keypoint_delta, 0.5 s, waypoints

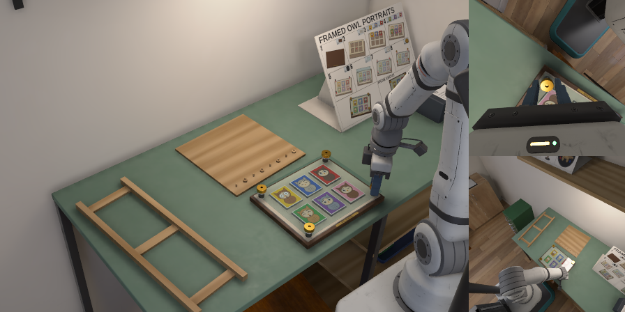R 369 982 1099, 0 100 0, -21 0 -98, 31. Base. Camera 1032, 0 63 78, 100 0 0

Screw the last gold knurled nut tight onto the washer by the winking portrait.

R500499500483501482518501517 B500500500
